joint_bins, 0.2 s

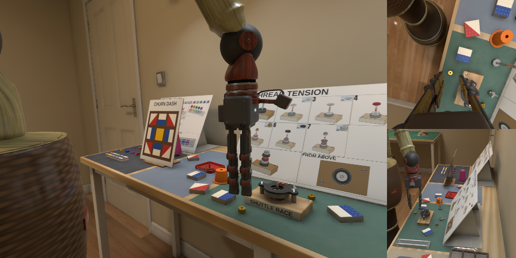R joints 14 16 38 97 0 29 -145, 524 -119 73, 0 0 -100, 74 67 -1, 41. Torso joints 251. Base. Camera 271 -515 251, 34 93 -13, 93 -35 -5

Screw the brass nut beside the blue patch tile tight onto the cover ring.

129 132 131 127 130 122 115 50 128 128 128 128
